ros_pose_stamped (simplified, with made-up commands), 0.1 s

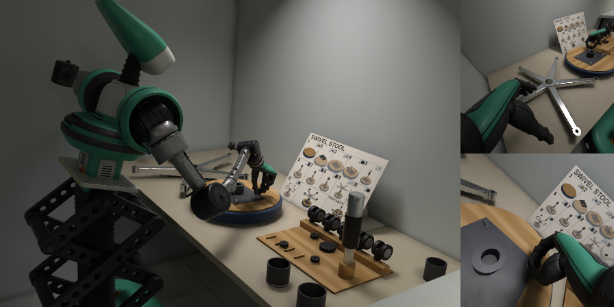R 577 -115 95, 1 6 -100, 98 20 2, 21, tips 14 25 124, 24 62 126, 6 61 125, -10 43 56, -22 42 51. L 371 524 229, -15 -46 -88, -96 29 0, 96, tips 15 12 123, 21 -106 124, 4 -106 125, -12 -107 122, -28 -104 102. Base. Camera -478 -1505 761, 52 80 -29, 84 -53 5
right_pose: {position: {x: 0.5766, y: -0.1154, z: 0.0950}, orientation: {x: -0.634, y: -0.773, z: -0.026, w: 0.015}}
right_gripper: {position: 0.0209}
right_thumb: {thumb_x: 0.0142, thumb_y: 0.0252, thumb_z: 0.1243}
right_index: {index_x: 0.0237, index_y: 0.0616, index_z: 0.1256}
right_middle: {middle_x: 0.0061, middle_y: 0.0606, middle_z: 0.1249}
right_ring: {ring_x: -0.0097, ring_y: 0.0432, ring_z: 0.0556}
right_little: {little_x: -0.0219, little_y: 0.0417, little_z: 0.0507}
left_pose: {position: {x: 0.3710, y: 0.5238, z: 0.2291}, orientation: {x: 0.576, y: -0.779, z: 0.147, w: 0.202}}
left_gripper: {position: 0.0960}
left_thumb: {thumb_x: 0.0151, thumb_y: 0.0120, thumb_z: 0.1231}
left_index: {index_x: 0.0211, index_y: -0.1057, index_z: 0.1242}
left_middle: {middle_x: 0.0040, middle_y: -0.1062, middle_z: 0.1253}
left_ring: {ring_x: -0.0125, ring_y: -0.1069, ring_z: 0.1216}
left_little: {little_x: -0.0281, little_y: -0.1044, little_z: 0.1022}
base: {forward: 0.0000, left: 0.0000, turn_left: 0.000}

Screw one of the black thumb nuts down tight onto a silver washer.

right_pose: {position: {x: 0.5768, y: -0.1153, z: 0.0927}, orientation: {x: -0.634, y: -0.773, z: -0.027, w: 0.015}}
right_gripper: {position: 0.0060}
right_thumb: {thumb_x: 0.0172, thumb_y: 0.0422, thumb_z: 0.1193}
right_index: {index_x: 0.0222, index_y: 0.0523, index_z: 0.1226}
right_middle: {middle_x: 0.0061, middle_y: 0.0546, middle_z: 0.1229}
right_ring: {ring_x: -0.0098, ring_y: 0.0434, ring_z: 0.0555}
right_little: {little_x: -0.0215, little_y: 0.0415, little_z: 0.0510}
